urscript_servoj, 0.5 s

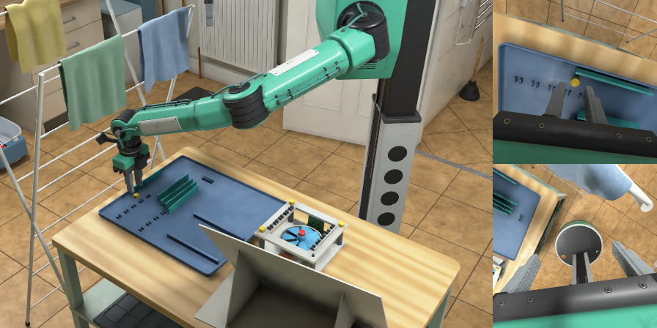R joints 108 25 -85 105 -71 97 -98, 500 -39 1297, 0 0 -100, 0 -100 0, 110. L joints 76 31 -99 56 88 -70 -8, 735 307 911, 0 0 -100, -56 -83 0, 28. Torso joints 781. Base. Camera 503 1781 2018, -5 -82 -58, -100 6 1
servoj([1.8804, 0.4334, -1.4921, 1.8322, -1.2455, 1.6958, -1.7111]) # right
rq_move(0) # right
servoj([1.3213, 0.5461, -1.7221, 0.9820, 1.5424, -1.2182, -0.1321]) # left
rq_move(190) # left
set_torso([0.781])
set_base([0.000, 0.000, 0.0000])

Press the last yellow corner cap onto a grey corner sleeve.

servoj([1.8814, 0.4333, -1.4915, 1.8317, -1.2446, 1.6967, -1.7111]) # right
servoj([1.2867, 0.5166, -1.7429, 0.9244, 1.5536, -1.1730, -0.1565]) # left
set_base([0.000, 0.000, 0.0003])
